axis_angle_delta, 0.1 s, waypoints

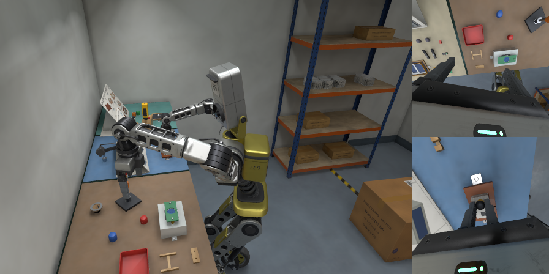R 484 -382 46, 6 1 -100, -94 -35 -6, 20. L 363 416 397, 0 0 -100, 0 -100 0, 110. Base. Camera 28 1101 991, 11 -86 -49, -99 -14 2

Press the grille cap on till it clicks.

right position: 0.0 0.0 -1.2; rotation: 0.50 0.87 0.02 0.2; gripper: 1.0
left position: 0.0 0.0 0.0
base: 0.0 0.0 0.0
